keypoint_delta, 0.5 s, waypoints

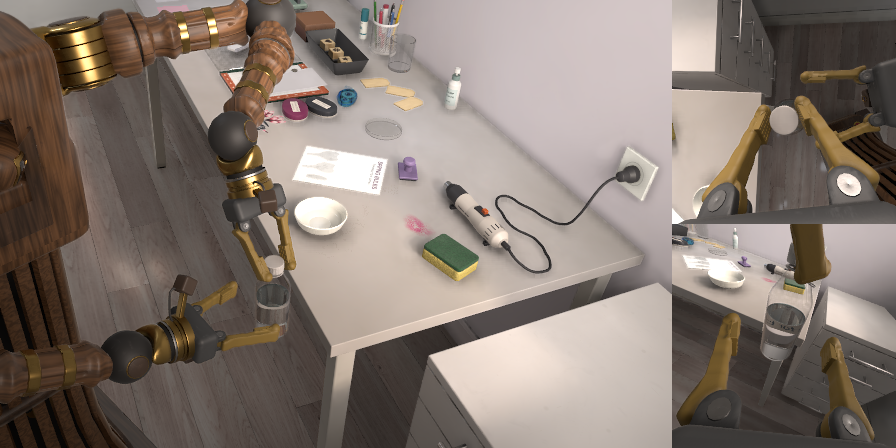R -73 770 737, 75 18 64, 65 0 -76, 100. L -38 695 764, 35 85 -40, -76 0 -65, 29. Camera 865, 5 62 78, 100 -8 0

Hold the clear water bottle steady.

R536507530501500501501500500 L500499500503501503496501497
